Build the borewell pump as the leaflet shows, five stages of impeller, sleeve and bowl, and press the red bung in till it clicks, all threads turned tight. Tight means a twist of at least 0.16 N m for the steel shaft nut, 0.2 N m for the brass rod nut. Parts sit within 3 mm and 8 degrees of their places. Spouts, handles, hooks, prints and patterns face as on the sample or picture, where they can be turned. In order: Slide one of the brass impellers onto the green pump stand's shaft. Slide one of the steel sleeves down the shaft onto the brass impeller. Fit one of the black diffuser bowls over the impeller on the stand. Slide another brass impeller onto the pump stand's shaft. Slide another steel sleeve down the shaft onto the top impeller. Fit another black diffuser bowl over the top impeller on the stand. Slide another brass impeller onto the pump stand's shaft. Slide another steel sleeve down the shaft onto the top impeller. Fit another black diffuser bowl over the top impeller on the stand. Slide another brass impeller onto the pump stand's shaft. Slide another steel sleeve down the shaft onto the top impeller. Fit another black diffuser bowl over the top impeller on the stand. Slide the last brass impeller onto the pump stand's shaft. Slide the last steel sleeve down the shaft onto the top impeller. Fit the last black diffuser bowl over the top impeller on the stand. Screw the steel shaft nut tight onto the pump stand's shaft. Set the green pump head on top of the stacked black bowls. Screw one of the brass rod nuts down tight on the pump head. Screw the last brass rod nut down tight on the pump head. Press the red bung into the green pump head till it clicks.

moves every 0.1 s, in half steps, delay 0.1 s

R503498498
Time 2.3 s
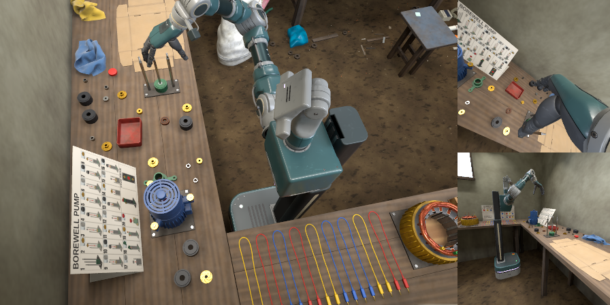C565 R459698425499600500402499479096t515488623i521606624m504606625r487607622l472604602e529702474

Rm500498500
Ri498500500m500481499r500489501l500498501
Ri496500500m500456485r500458494l502476507
Ri495500500m502444462r502436467l506446496
Rm502458456r503448447l507438468
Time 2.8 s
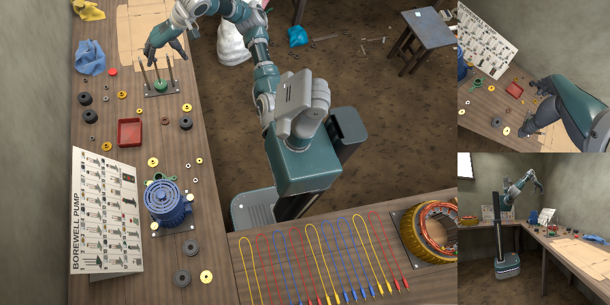C565 R459698425499600500402499479081t515488623i517606624m504562610r488564614l474578609e529702474

Ri498500500m502481468r502475456l504462454
Rl502488462
Rm500499494l500500484
Ri500499500m500500495r500501495l501500494
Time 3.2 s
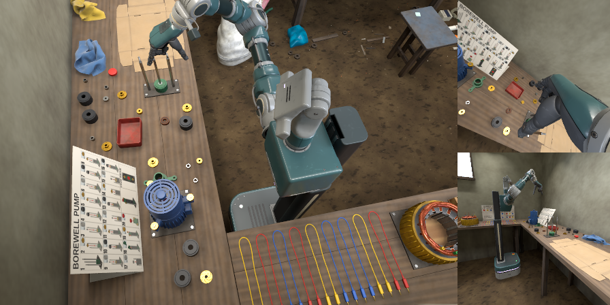C565 R459698425499600500402499479071t515488623i516605624m506543578r490539571l479539562e529702474

R501506497500502500500t500506501i499494501
R498514497497504499500t500511501i499489501
R494532494493508500500t500512501i500485498
R489550490487512498500t500511499i500486493
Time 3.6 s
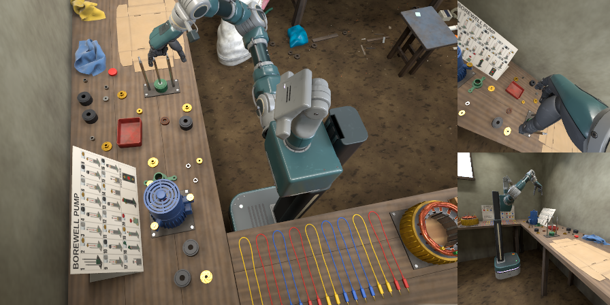C565 R458702424500600498402499482056t515498624i515593625m506543574r490540567l479539559e528705475

R485572486485518498500t500511494i500487486
R480588482480522498500t500513486i501489485
R478600476478524499500t500511484i501490490
R478604471478524499500t501509488i502490496
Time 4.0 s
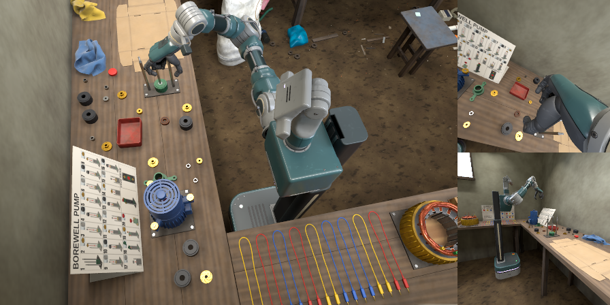C565 R454719421500599484400499496031t516513612i516576609m506543574r490540567l479539559e523725474

R479604466478522499500t501510494i501490499e496614481
R479604461479522501500t501510498i501495500e504606476
R480604459480522502500t501509500i500498500e512600474
R480602456480522502500t500506498i501492497m500500499r500501498l500500499
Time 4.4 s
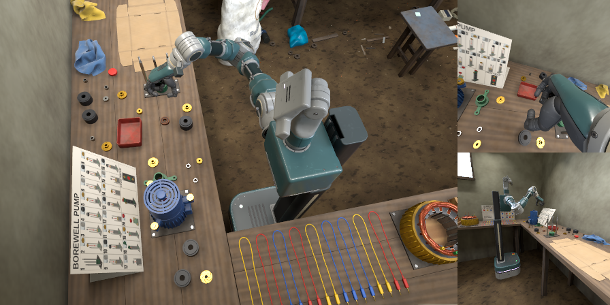C565 R449741413496595469401500512016t517525607i517568608m506543574r490540567l479539559e523746470

R483602456481522504500t500496500i500497500m500500501r500500499l500500501
R485602455481522504500t500500499m500500501l500500501
R483604456481522504500t501501500r500500501l500500501
R481604457483520506500
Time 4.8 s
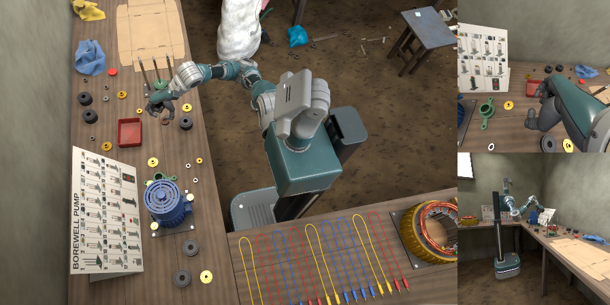C565 R444762403488590457404500528013t517526606i517565608m506543575r490540566l479539560e528763463

R480604459485518507500t500506498i501493497m500500499r500500499l500500499
R478604460485516507500t500501501i500500499m500501500r501500500l501500500
R476602463487516506500t500500501i500501500r501500500
R477602465490514506500r500500501
